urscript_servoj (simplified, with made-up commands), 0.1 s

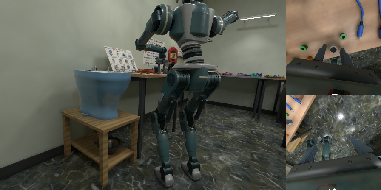R joints -22 122 25 126 114 -72 45, 348 -296 1025, 0 0 -100, 0 -100 0, 110. L joints 67 9 -82 79 67 -89 74, 458 -20 826, 0 0 -100, 7 -100 0, 45. Torso joints 391. Base. Camera -878 643 846, 93 -33 -18, -33 -94 5
right: servoj([-0.3901, 2.1257, 0.4280, 2.1989, 1.9839, -1.2637, 0.7889])
right: rq_move(0)
left: servoj([1.1623, 0.1490, -1.4393, 1.3850, 1.1640, -1.5566, 1.2853])
left: rq_move(152)
set_torso([0.391])
set_base([0.000, 0.000, 0.0000])

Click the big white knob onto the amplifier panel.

left: servoj([1.1512, 0.1470, -1.4446, 1.3750, 1.1543, -1.5439, 1.2801])
left: rq_move(168)
